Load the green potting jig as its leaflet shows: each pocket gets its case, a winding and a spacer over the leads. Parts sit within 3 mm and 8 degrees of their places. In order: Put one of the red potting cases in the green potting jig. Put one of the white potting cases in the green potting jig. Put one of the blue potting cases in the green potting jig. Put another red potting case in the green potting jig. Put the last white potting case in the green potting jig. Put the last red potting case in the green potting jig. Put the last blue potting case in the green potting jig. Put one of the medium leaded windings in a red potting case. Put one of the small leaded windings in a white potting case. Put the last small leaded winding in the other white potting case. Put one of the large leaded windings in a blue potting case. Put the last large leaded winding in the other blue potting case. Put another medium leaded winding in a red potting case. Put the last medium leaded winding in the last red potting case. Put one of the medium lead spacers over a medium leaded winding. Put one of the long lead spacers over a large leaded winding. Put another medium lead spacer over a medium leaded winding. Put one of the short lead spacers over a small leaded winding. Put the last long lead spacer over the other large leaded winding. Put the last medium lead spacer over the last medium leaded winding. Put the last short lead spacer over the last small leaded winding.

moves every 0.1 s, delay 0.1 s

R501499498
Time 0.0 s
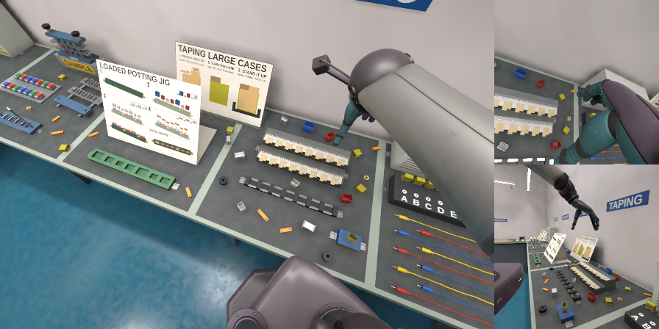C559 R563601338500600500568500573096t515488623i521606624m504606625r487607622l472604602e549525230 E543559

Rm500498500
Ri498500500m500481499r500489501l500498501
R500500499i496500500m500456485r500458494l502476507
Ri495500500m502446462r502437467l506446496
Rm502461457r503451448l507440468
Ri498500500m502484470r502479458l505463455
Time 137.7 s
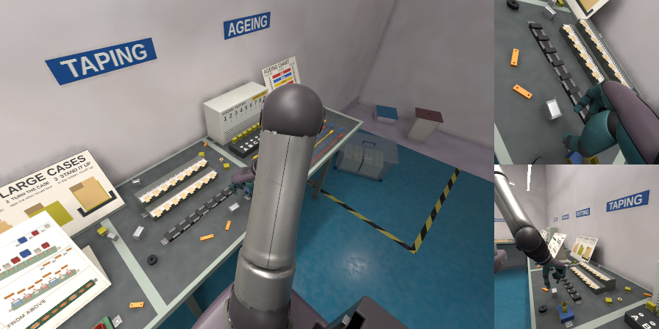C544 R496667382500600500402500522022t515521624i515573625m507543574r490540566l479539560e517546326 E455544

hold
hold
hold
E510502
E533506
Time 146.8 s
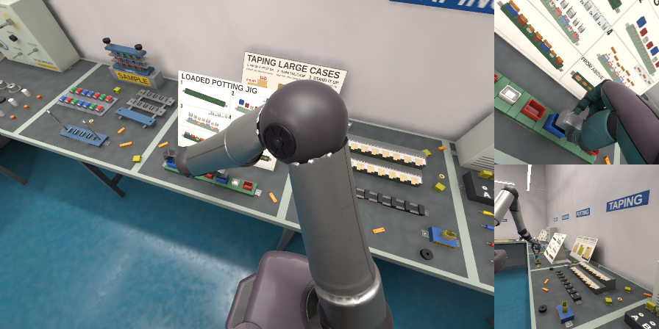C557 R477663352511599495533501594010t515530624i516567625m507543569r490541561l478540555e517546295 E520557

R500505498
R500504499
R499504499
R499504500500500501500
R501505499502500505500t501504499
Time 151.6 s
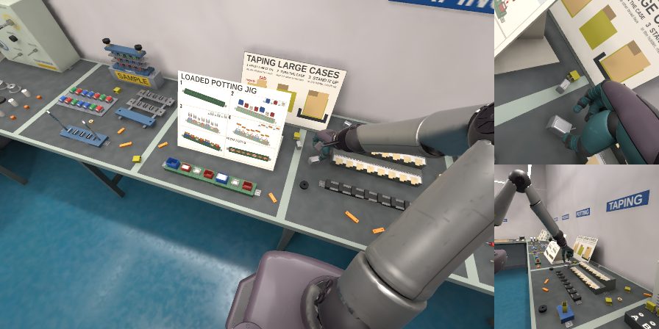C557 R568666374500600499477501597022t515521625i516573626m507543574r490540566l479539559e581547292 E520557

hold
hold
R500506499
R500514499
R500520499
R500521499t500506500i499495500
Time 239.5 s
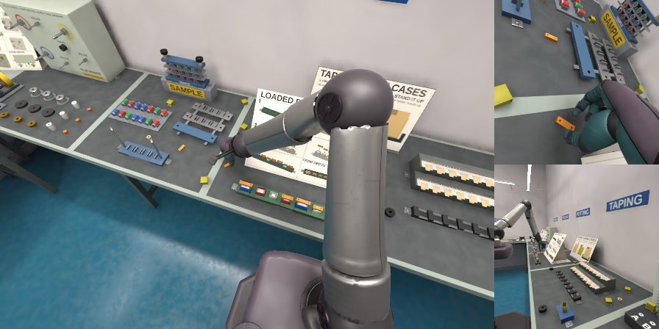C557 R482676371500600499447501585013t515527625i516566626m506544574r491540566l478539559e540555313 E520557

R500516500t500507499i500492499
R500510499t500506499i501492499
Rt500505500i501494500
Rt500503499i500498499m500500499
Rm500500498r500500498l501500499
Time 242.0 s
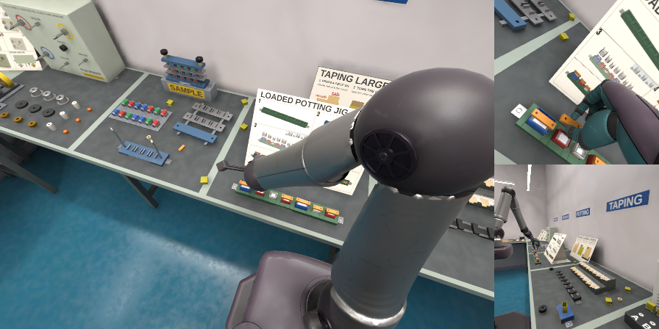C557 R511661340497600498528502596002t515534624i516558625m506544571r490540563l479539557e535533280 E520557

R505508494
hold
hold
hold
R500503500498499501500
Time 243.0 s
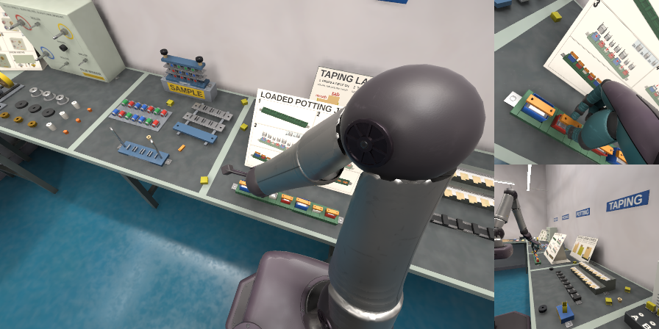C557 R513667338497600493532507594002t515534624i516558625m506544571r490540563l479539557e534535284 E520557

R500508499
R500508499
R501506499
hold
hold
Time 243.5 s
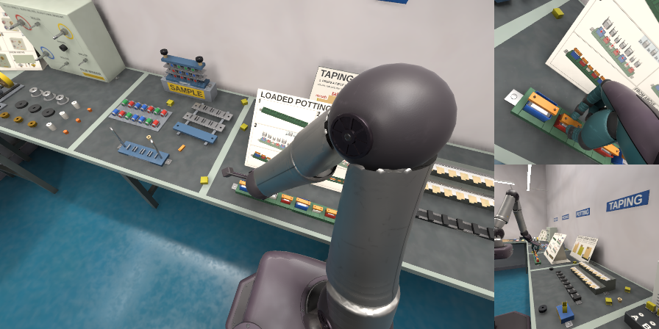C557 R513671338497600493532507594002t515534624i516558625m506544571r490540563l479539557e533537287 E520557

hold
Rt500502499m500500499r500500499l500500499
Rt500501500i500499500
Rt500499500i500501500m500500501r500500501l500500501
Rt500497500i500503500m500500501r500500501l500500501
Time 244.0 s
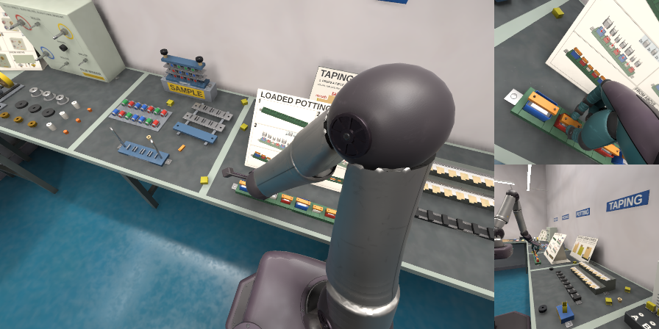C557 R513671338497600493532507594003t515533624i516558626m506544571r490540563l478539557e533537287 E520557

Rt500496500i499504500
Rt500498500
Ri499503500m500500501r500500501l501500501
Ri500502500r500500502
R500497499t500497500i500505500m500500502
R498488500l500500501
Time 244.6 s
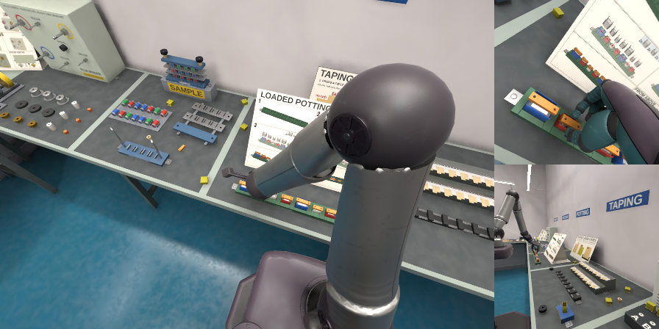C557 R513670338497600493532507594009t515530624i515562625m506544573r490540565l479539559e533537287 E520557

R494478503500498500500
R481471512500491499500
R465471522500482497500
R450480532501475496500
R441490537501471495500
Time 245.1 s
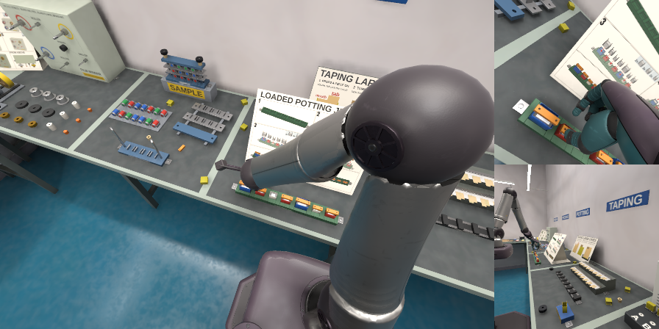C557 R504661344501600493519507598013t515527624i515566626m506544574r490540566l478539559e535534284 E520557

R437497539502470495500e485519531
R437498539502470496500e485522534
R436499538503470496500e486525536
R437499539503469496500e490529539
R437500539504469497500e491534540
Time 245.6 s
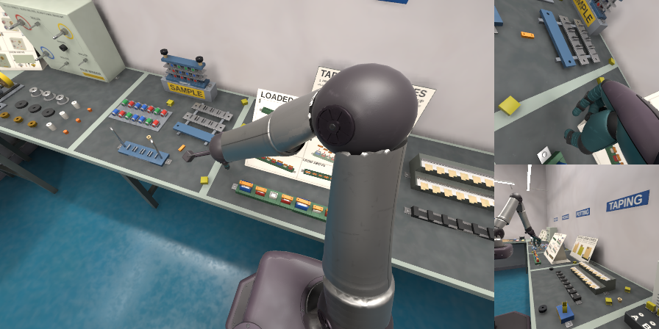C557 R476659362511599498473505596013t515527624i515566626m506544574r490540566l478539559e530545299 E520557

R438499540504469497500e493539541
R437499539504470498500
R438500539505470498500
R440505538505469498500
R444511535506469499500
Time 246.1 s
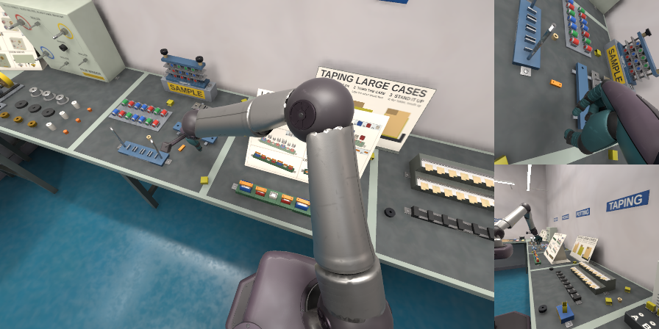C557 R448659380514599509432503573013t515527624i515566626m506544574r490540566l478539559e527566318 E520557

R456524528504476500500
R470534519503485500500e486559522
R484536510e489545514
R493530504e493530508
R498518501
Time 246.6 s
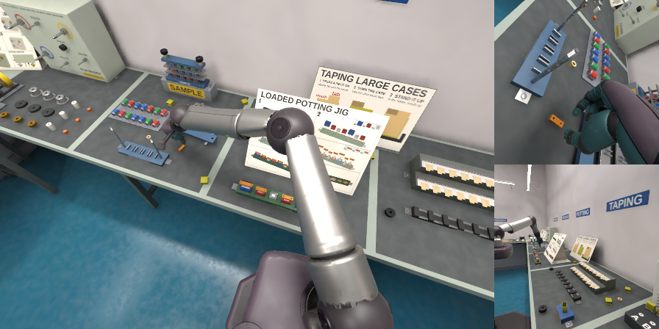C557 R432671391512598517414502552013t515527624i515566626m506544574r490540566l478539559e522589328 E520557

hold
hold
hold
R500506499
R500513499t500506500i500495500
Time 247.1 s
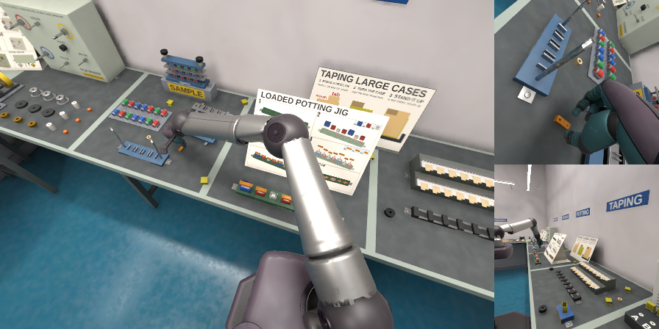C557 R432675391512598517414501552013t515527624i515566626m506544574r490540566l478539559e522591328 E520557

R500518499
R500516499t500505500i500494500
R501511499t500505500i500494500
Rt500504500i500494500
Rt500504500i501494500
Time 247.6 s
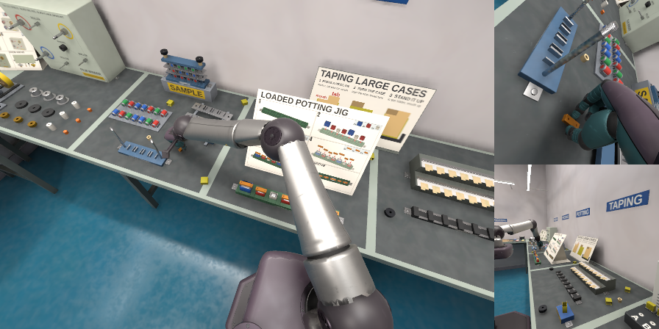C557 R431681392511598517414501552003t515534625i516559626m506544574r490540566l478539559e521595329 E520557

Rt501503499i501496499m500499499
Rm500499498r500500499l501500499
Rm500500497r500500498l501500498
hold
R502501498
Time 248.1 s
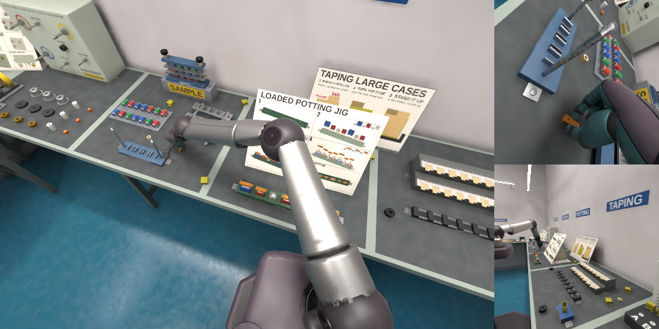C557 R431681392511598518414500552002t515534624i516558626m506544571r490540564l479539558e521595329 E520557

R502491498
R502478497t500502499m500500499r500501499l500501499
R505459496
R511447491500501500500
R527449483500510500500
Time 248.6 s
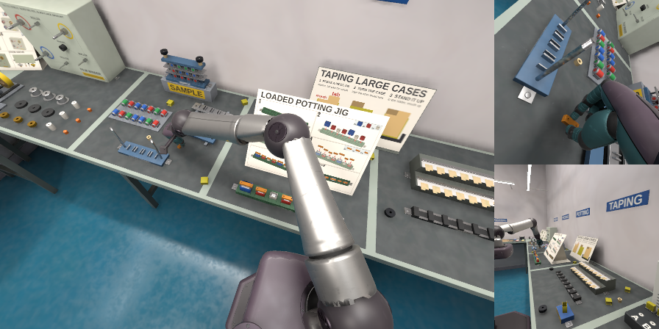C557 R433669391511598518415501552002t515534624i516558626m506544570r490541563l479540557e525587328 E520557

R543461472500520500500
R556478465500526500500
R562490462500528499500
R564498461499528499500
R564499460499529499500
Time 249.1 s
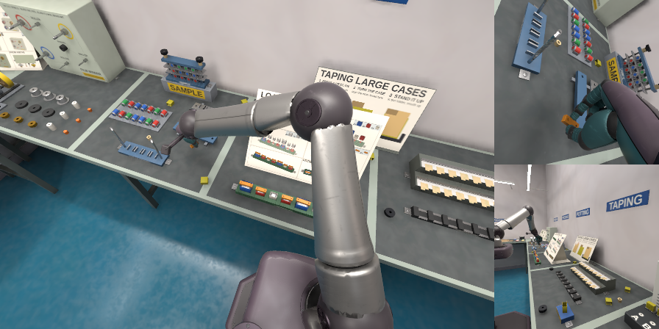C557 R456659376517598513438501579002t515534624i516558626m506544570r490541563l479540557e532559314 E520557

R565500460499529499500e506462464
R565500460499528499500
R565500460499528499500
R564500460499528499500
R564500460500528499500
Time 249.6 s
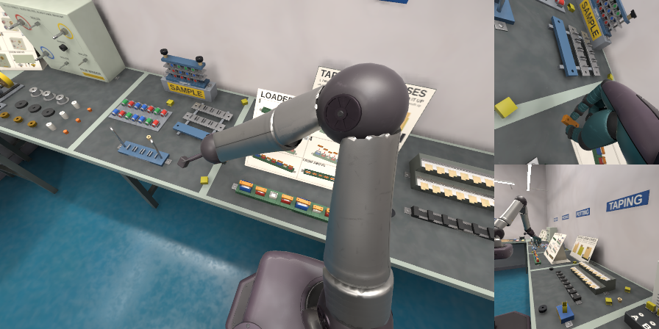C557 R485659358520598503478501597002t515534624i516558626m506544570r490541563l479540557e536543299 E520557

R565500460500528499500
R565500460499528499500
R564500461499527500500
R560504463499526500500
R554509467499524499500
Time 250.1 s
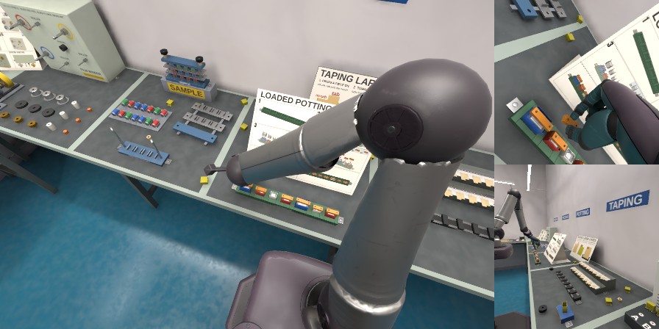C557 R513659341519598494520502598002t515534624i516558626m506544570r490541563l479540557e541535286 E520557

R539515476499518499500
R523518485499511499500
R511513493
R504507497
hold
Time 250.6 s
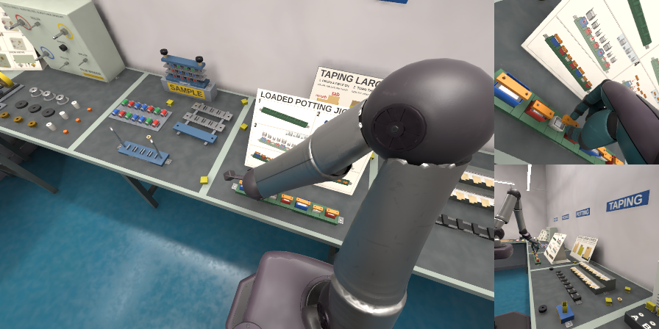C557 R524665334519598490536502593002t515534624i516558626m506544570r490541563l479540557e541536288 E520557

hold
hold
R500502500501499500500
R500504500502498500500
R501506500502498500500
R501506499
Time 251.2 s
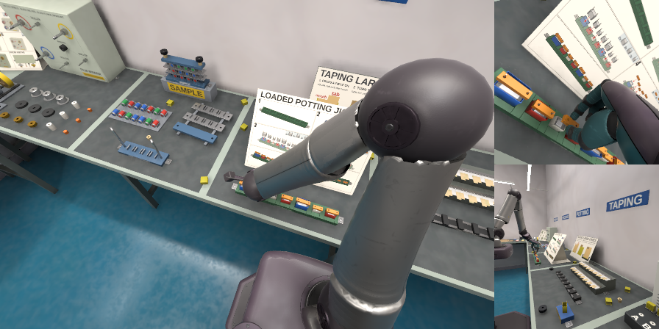C557 R523666334519598492535501594002t515534624i516558626m506544570r490541563l479540557e541537289 E520557

R501507499
R501508498
R501509498
R500508499
R500505499
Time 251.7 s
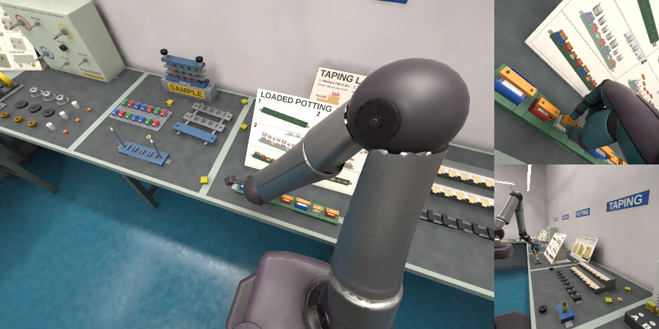C557 R524670334520598492534501594002t515534624i516558626m506544570r490541563l479540557e539539293 E520557

hold
hold
hold
Rt500501500i500499500
Rt500499500i500499500
Rt500498500i500502500
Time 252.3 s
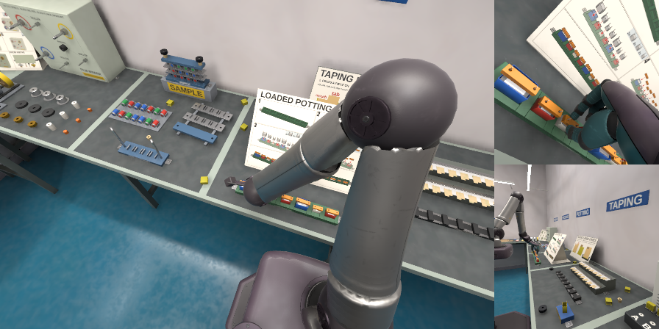C557 R524671334520598492534501594003t515533624i516558626m506544570r490541563l479540557e539540294 E520557

Rt500496500i500504500
hold
Rt501500500i499504500m500500501r500500501l500500501
Rt500501500m500500502r500500502
Ri499501499m500500502l500500502
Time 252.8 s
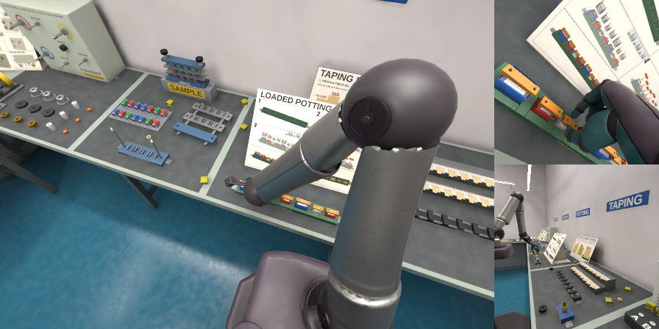C557 R524671334520598492534501594008t515531624i516563626m506544571r490541564l478540557e539540294 E520557

R501495498t500497500i500503499m500500502r500500502
R503486498t500497500i500503500
R509474496501497502500m500500501l500499501
R518464493502492505500
R529457489502487507500
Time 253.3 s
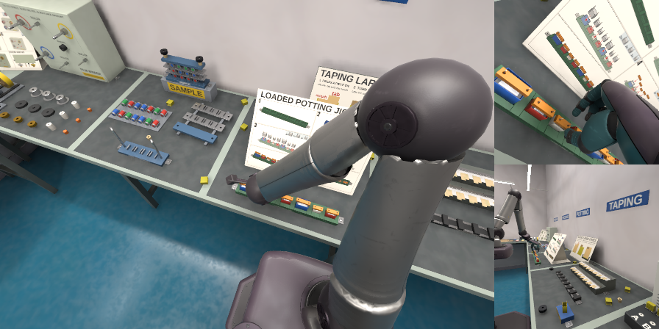C557 R526664333517598494531500595012t515528624i515566626m506544574r490541566l478539559e543534283 E520557

R538455485502484509500l501500500
R538461485501485508500t500489500i500511500
R528472488501489506500
R519483492501493504500
R514488495500495503500
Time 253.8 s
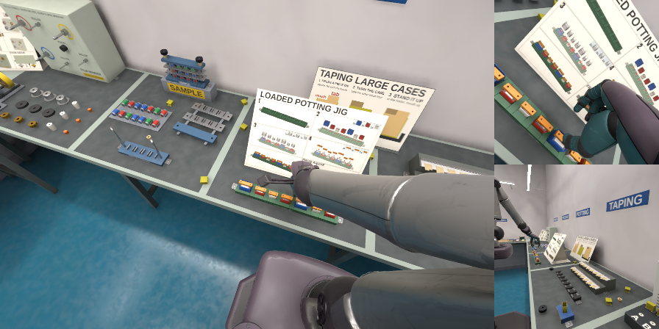C557 R539648329508600499511501599027t515518624i515576626m506544574r490541566l479539559e546526250 E520557

R514490495500496503500
R514489495500496503500
R512491496500496502500
R508494497500496502500
R506497498500496502500
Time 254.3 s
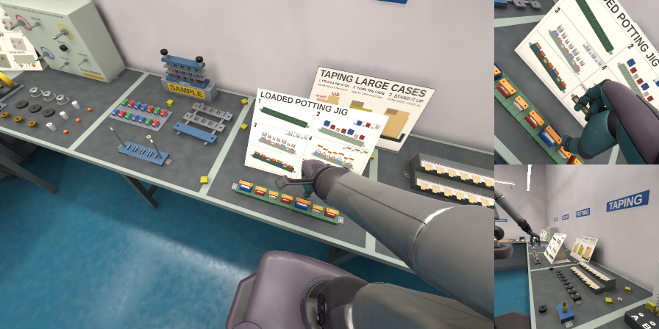C557 R544644327504600499505501600028t515517624i515577626m506544574r490541566l479539559e546526241 E520557

R506498498
R506497499501497501500
R506497499501497501500e515501496
R505498498501496502500e520501497
R505501497500497502500e520501499
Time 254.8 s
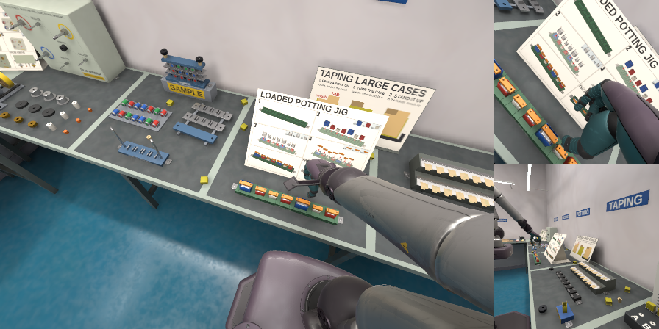C557 R546643327501600500500500600028t515517624i515577626m506544574r490541566l479539559e550527239 E520557

hold
hold
R501500499499500500500
hold
hold
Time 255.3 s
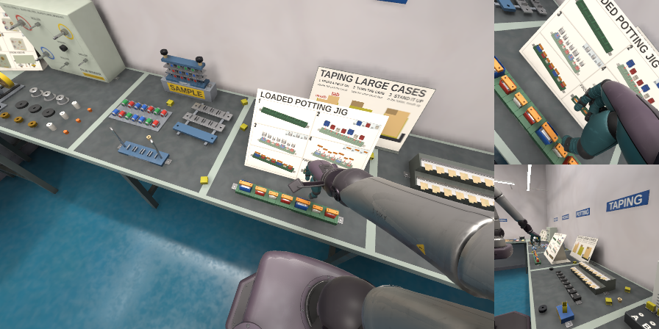C557 R547644326500600499499501600028t515517624i515577626m506544574r490541566l479539559e554527239 E520557

hold
hold
hold
hold
hold
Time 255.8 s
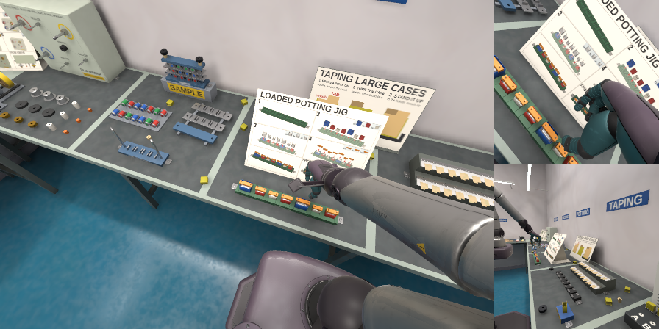C557 R547644326500600499499501600028t515517624i515577626m506544574r490541566l479539559e554527239 E520557

hold
hold
hold
hold
hold
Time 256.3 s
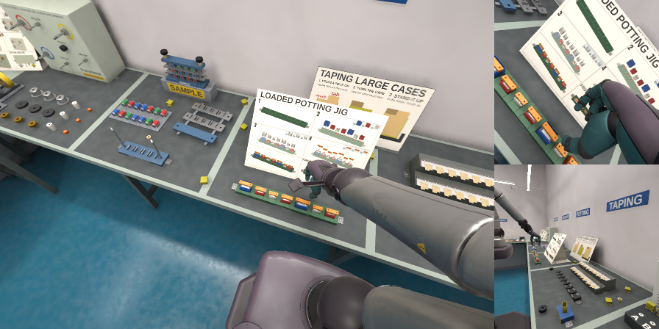C557 R547644326500600499499501600028t515517624i515577626m506544574r490541566l479539559e554527239 E520557

done
